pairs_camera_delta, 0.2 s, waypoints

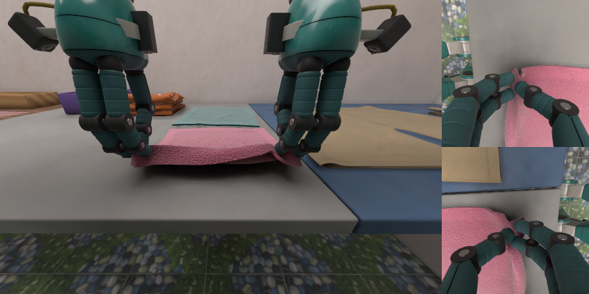R 91 -5 194, 0 91 40, 0 40 -91, 0, tips 0 -10 146, 12 6 147, -12 1 145. L -109 -6 194, 0 91 41, 0 -41 91, 0, tips 0 8 145, 12 -9 147, -12 -7 147. Base. Head 0 26. Camera 131, 0 -90 -43

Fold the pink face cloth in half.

R: position x=+1 y=-24 z=+4 rotation rx=-2.0 ry=+0.0 rz=+0.0 thumb thumb_x=+0 thumb_y=+30 thumb_z=-19 index index_x=+0 index_y=-24 index_z=-13 middle middle_x=+0 middle_y=-18 middle_z=-11 | L: position x=+0 y=-24 z=+2 rotation rx=-2.0 ry=+0.0 rz=+0.0 thumb thumb_x=+0 thumb_y=-28 thumb_z=-18 index index_x=+0 index_y=+25 index_z=-13 middle middle_x=+0 middle_y=+23 middle_z=-12
